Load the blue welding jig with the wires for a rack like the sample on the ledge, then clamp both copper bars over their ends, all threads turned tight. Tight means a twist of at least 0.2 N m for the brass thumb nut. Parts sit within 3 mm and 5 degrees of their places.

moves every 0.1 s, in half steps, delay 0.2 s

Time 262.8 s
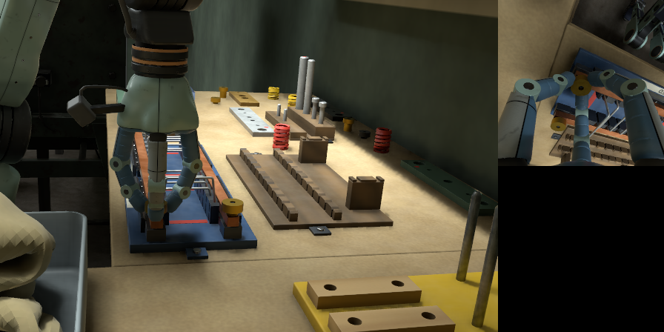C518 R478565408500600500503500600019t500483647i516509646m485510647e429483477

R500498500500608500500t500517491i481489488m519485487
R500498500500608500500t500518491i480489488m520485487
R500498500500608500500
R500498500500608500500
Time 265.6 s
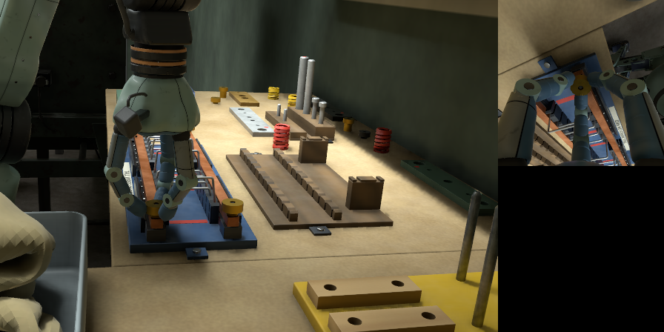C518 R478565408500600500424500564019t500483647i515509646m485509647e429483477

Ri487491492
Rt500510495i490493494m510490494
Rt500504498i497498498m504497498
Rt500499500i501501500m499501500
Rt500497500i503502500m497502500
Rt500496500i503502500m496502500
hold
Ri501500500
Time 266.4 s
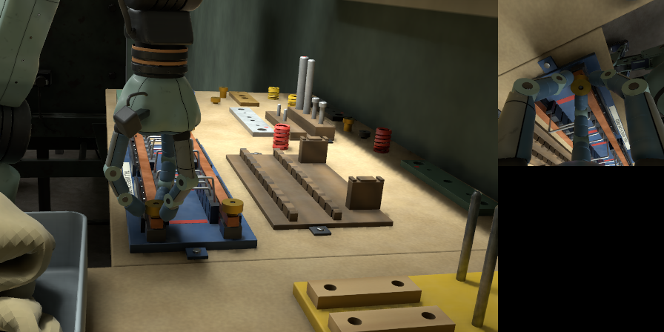C518 R478565408500600500423500564025t500480647i517511646m482511647e429483477

Rm499500500
R500498500500492500500
R500492500500454500500
R500488500500412500500
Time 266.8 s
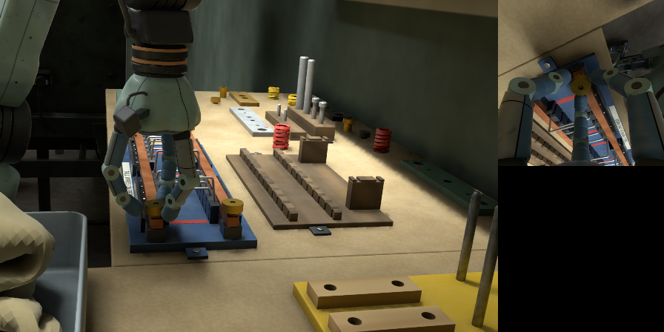C518 R478565408500600500422500563028t500478647i519511646m480511647e429483477

R500486500500392500500
R500486500500388500500m500501500
R500492500500388500500
R500498500500390500500
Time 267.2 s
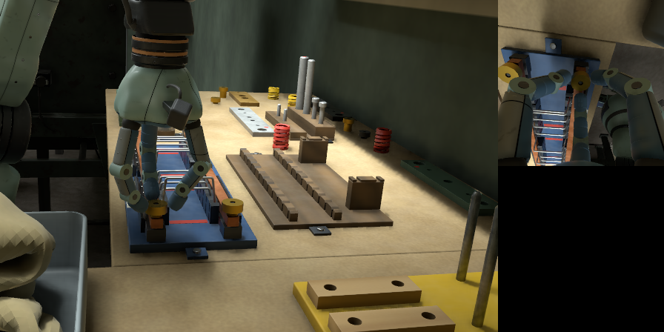C518 R478562408500600500400500492029t500478647i519511646m480511647e429483478

R500500500500388500500
R500500500500388500500i501500500
R500500500502390500500
R500500500502390500500
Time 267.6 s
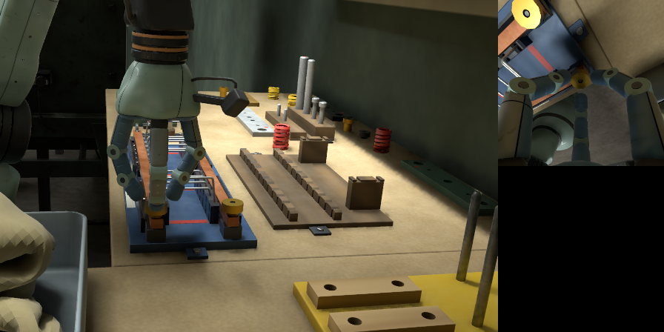C518 R478562408500600500440499420029t500478647i519511646m480512647e429482478

R500500500500388500500
R498500500500388500500
R500500500500388500500
R500500500500390500500
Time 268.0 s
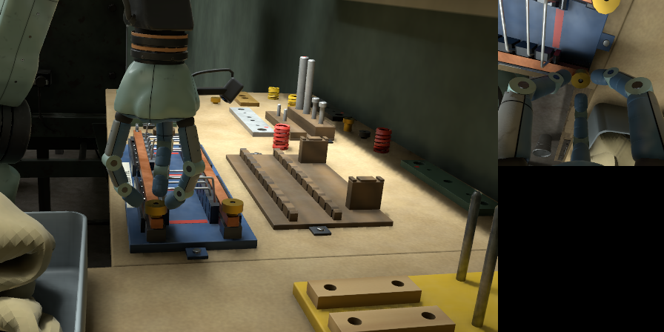C518 R478562408500600500520500402029t500478647i520511646m480512647e429482478

R500500500500388500500
R500500500500388500500
R500500500500390500500
R500500500500390500500
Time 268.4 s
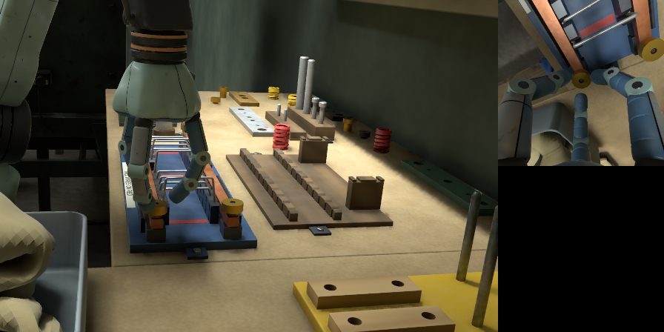C518 R478562408500600500587500450029t500478647i520511646m480512647e429482478

R500504500500390500500
R500510500500388500500
R500516500500390500500
R500516500498396500500
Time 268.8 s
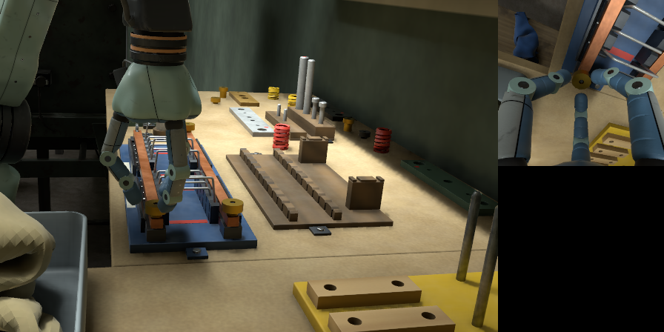C518 R478563408500600500595500531029t500478647i520511646m480512647e429483478

R500508500498434500500
R500502500500476500500
hold
hold
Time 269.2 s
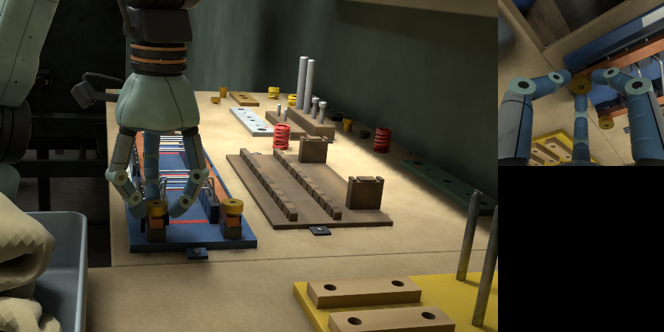C518 R478565408500600500568500573029t500478647i520511646m480512647e429483477

Rt500506499i496498500m505497499
hold
Rt500506500i496498500m505497500
Rt500501500i499500500m501499500
Rt500512494i483491491m517490491
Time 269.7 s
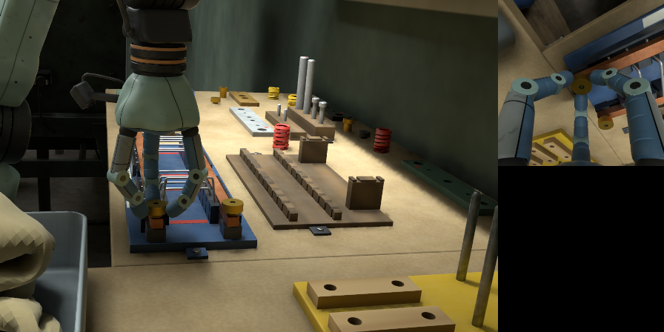C518 R478565408500600500568500573022t500482647i517510647m483510647e429483477

Rt500525484i469482477m531482476
R500500500500506500500t500532477i462478465m539477464
R500500500500544500500i463478466
R500498500500586500500t500526483i468480474m532480473
R500498500500604500500t500521487i473483480m527481479
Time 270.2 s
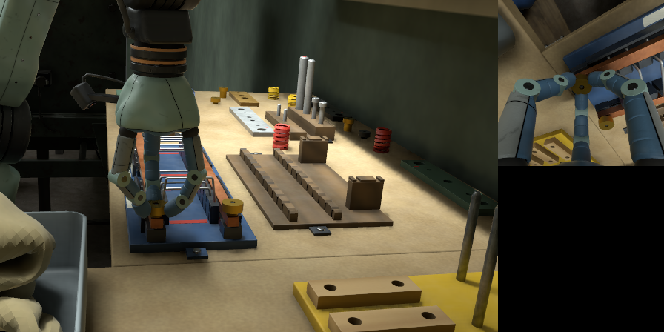C518 R478565408500600500573500568017t500485645i515510645m486510646e429483477

R500498500500608500500t500525485i470481476m530479476
R500498500500608500500t500528482i466479471m533478471
R500498500500608500500t500531479i463478467m536476467
R500498500500606500500
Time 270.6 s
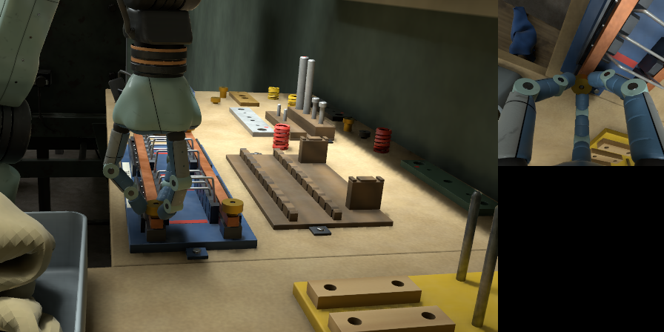C518 R478565408500600500600500497018t500484645i515509645m486510646e429483477

R500498500500608500500m535476467
R500498500500608500500
R500498500500606500500
R500498500500608500500t500527483i468481474m530478474
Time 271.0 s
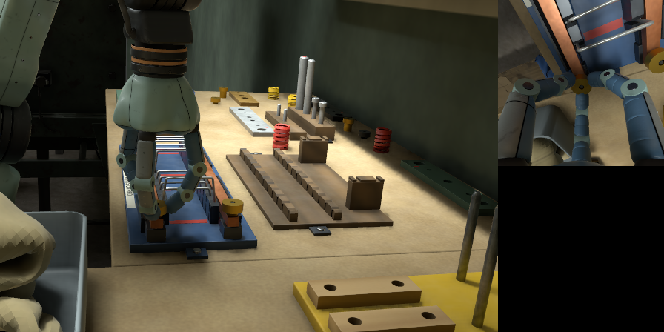C518 R478565408500600500573500432017t500484645i515509645m486510645e429483477

R502498500500610498500t500524486i470484478m526479478
R502498500500608498500t500527483i465484473m528476474
R504498499500606500500t500530480i459485468m530478472
R505498497500598500500t500531478i457485465m531477470
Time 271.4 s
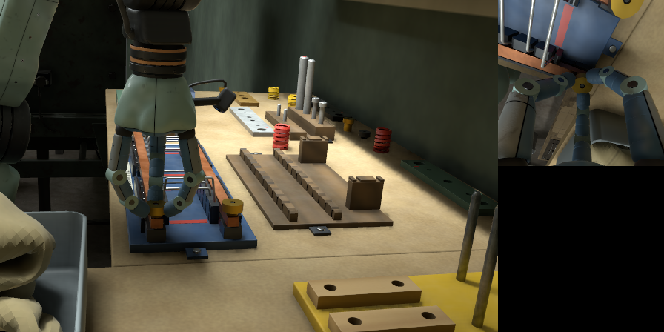C518 R478565409500600500491500400017t500484645i519504646m488508645e429483477

R505498497498590500500i456486465m530477471
R505498495498580500500i456487466
R505498493498574498500t501530479i455489466m528476472
R503498493500566500500t501531479i455490466m528473471
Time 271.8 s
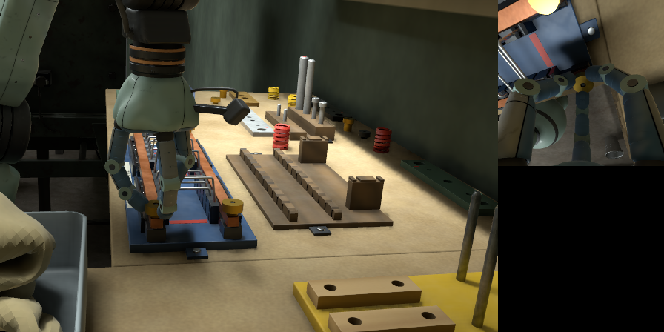C518 R478565409500600500429500430017t500484645i521502645m490509644e429483478

R497498497500556500500t501530479i458493468m530470468
R497498497500544500500t501530480i458495469m528467468
R497498497498534500500t501530479i458498469m527465467
R497496497498520500500t501529479i457500469m525463467
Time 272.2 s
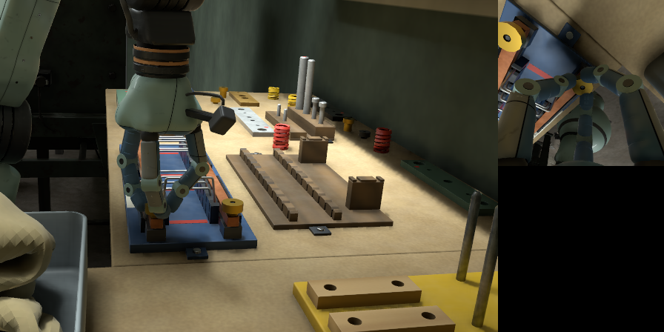C518 R479565409500600500405500468017t500485645i517497644m491515644e429483477

Rt501529480i457502470m524461468
Rt502529480m523460467
Rt502529480i457503470m523459467
R498500500500500500500t502529480i456505470m522458466
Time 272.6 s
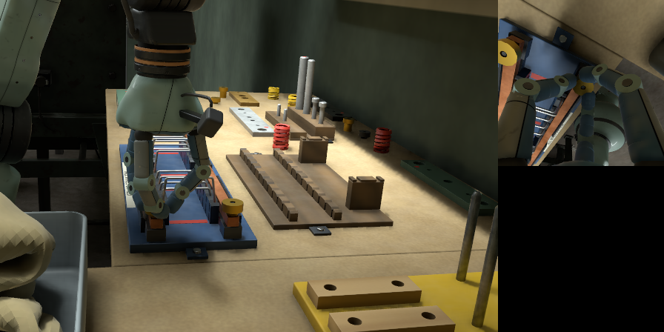C518 R479565409500600500402500479017t500486644i517497644m492516644e429483477

Rt502529480i456506470m522457466
Rt502529480i455507470
Rt502529480
R500500500500500500500t503529480
Rt503529480
Rt503529480i455507469
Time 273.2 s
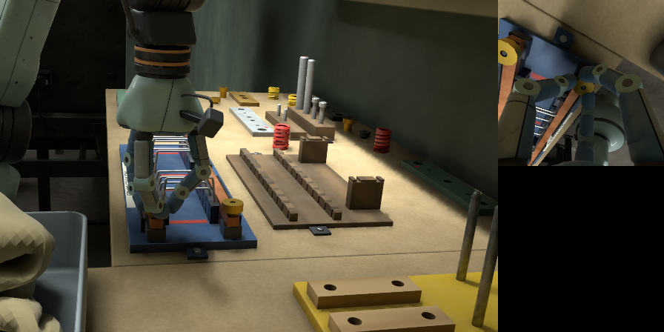C518 R479565409500600501402500479017t500486644i517497644m492516644e430483477

Rt503529480
Rt502528481i456505469m522458466
Rt501514492i472498484m519476482
Rt500499500i500500501m500500501
Rt500498500i502501500m498501500
Rt500497500i502502500m497501500
hold
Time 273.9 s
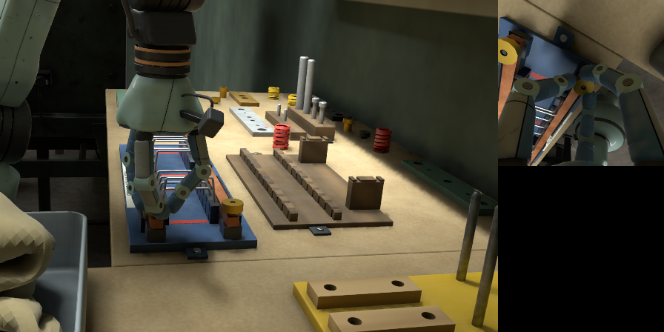C518 R479565409500600501402500479021t500484645i519497645m492518645e430483477

hold
R498494498500484500500t500501500m499499500
R495486497500454498500i499501500
R495482497500434498500
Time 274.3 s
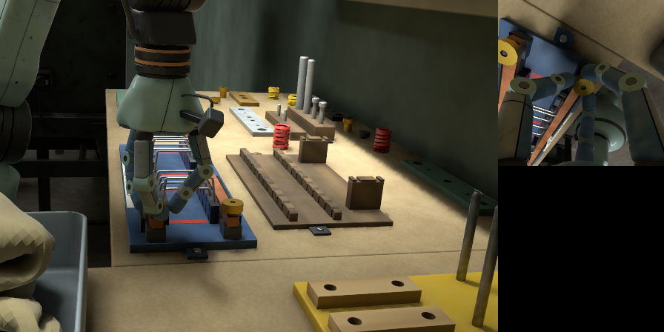C518 R479565409500600501403500474024t500482644i520498644m490518644e430483477

R498484498498430500500
R502494498498428500500i501502500m499499500
R502506500500428500500t500497501i501507501m495497501
R500512500500430500500t500496501i500509502m494495502
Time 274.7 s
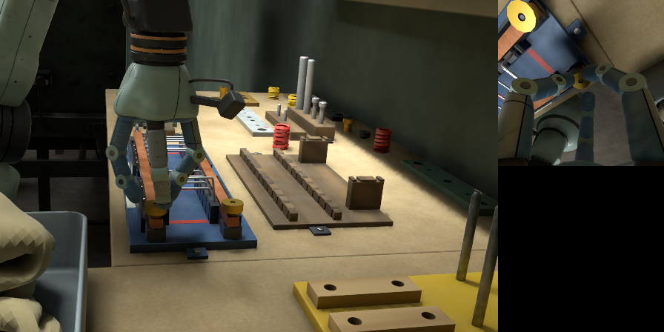C518 R478562408500600500429500430022t500483645i520499644m489518644e429482478

R500514500500430500500t500496502i500508502m494496502
R500512500500446500500t500497501i500505501
R500506500500476500500
Ri500502500m498499500
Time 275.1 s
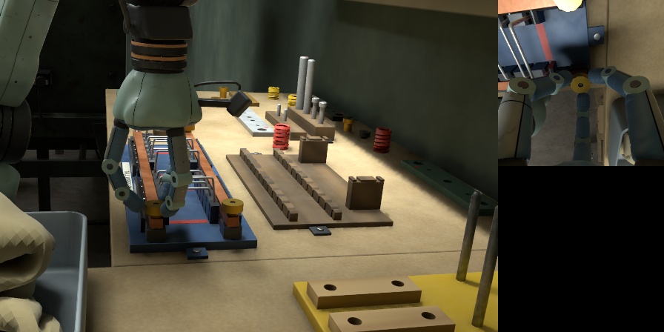C518 R478565408500600500470500404027t500479646i520509646m483513646e429483477

hold
Ri499501500m500498500
Rt500504500i496499500m503497500
hold
Rt500504500i496498500m504498500
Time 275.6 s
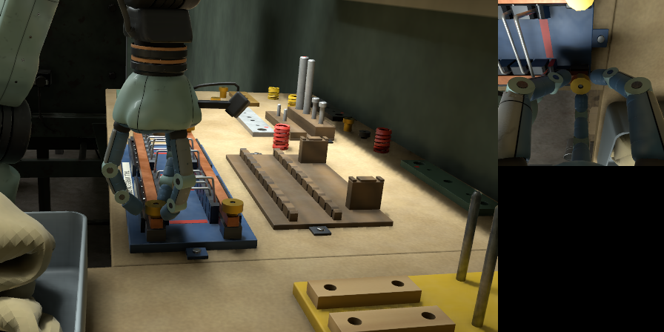C518 R478565408500600500472500404026t500479646i519510646m482511646e429483478

Rt500499500i496498500m499500500
Rt500507497i491495496m509494496
R500502500t500521489i476486483m525485483
Rt500525486i471483478m530483478
hold
